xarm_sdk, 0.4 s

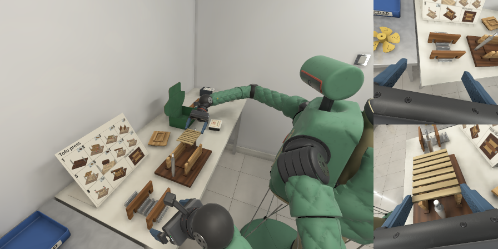R 635 47 165, -10 81 -58, 99 12 0, 95. L 376 612 232, 73 -16 -66, -15 -99 8, 110. Base. Camera 139 871 753, 48 -72 -50, -83 -55 0
right.set_servo_cartesian([634.7, 46.8, 164.9, 179.9, -54.8, 97.0])
right.set_gripper_position(734)
left.set_servo_cartesian([376.0, 611.8, 232.5, 173.5, -48.0, -3.8])
left.set_gripper_position(850)
base.move(0.0, 0.0, 0.0)

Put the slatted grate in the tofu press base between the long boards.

right.set_servo_cartesian([634.4, 46.7, 146.6, 179.9, -54.9, 97.0])
right.set_gripper_position(658)
left.set_servo_cartesian([375.9, 612.1, 232.3, 173.5, -48.1, -3.9])
